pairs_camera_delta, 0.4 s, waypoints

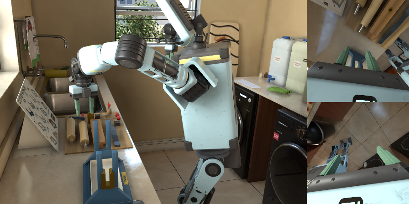R 102 -242 1865, -2 95 31, 26 -30 92, 110. L -297 43 1298, -1 95 31, 84 -16 52, 49. Base. Camera 666, 3 -95 -31

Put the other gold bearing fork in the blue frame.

R: position x=+0 y=+0 z=+0 rotation rx=-0.1 ry=+0.0 rz=+0.0 | L: position x=-39 y=+10 z=+90 rotation rx=-0.1 ry=+15.3 rz=+5.5 | base forward=+0 left=+0 turn_left=+0.0
